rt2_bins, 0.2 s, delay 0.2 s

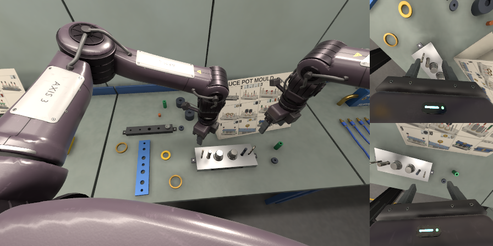R 525 -237 1092, 0 0 -100, 59 -81 0, 81. L 467 9 1023, 0 0 -100, 93 -37 0, 56. Base. Camera 129 14 1579, 57 13 -81, 21 -98 0

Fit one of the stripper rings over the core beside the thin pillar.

0 106 157 118 128 130 137 67 133 164 131 128 128 128 126 128 128 128
